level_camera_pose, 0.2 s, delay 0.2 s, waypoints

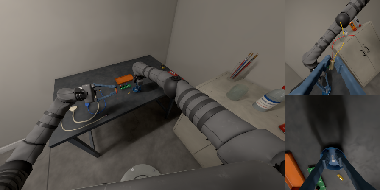R -44 606 646, -9 98 19, 35 21 -91, 15. L -159 379 396, 97 0 23, 16 71 -69, 12. Camera 626, 0 73 68, 100 0 0
R489652412491598519535521409015 L460595349597500523516571431012

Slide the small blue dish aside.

R490652410491598517538519410015 L460595349597500523516571431000
